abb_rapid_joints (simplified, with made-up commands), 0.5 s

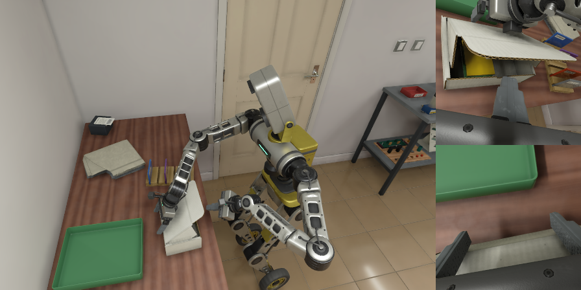R joints 81 1 -93 57 -122 71 69, 616 6 82, 47 -5 -88, -11 -99 0, 110. L joints 77 67 -86 140 -133 44 68, 406 102 194, 58 -57 -58, -47 -82 33, 0. Torso joints 379. Base. Camera 682 787 1159, -31 -70 -64, -93 38 3
T_ROB_R: MoveAbsJ [81.2,1.5,-93.1,57.1,-121.7,70.6,68.7], v10, fine, tool0;
T_ROB_R: g_MoveTo 109.8;
T_ROB_L: MoveAbsJ [77.2,67.2,-85.8,140.1,-133.3,43.6,67.9], v10, fine, tool0;
T_ROB_L: g_MoveTo 0.0;
Set_torso [379.0];
Set_base [0.0,0.0,0.0];

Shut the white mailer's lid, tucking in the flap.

T_ROB_R: MoveAbsJ [81.1,1.5,-93.4,57.4,-122.1,70.5,69.2], v10, fine, tool0;
T_ROB_L: MoveAbsJ [84.2,66.2,-87.6,135.6,-113.4,32.0,55.3], v100, fine, tool0;
T_ROB_L: g_MoveTo 0.1;
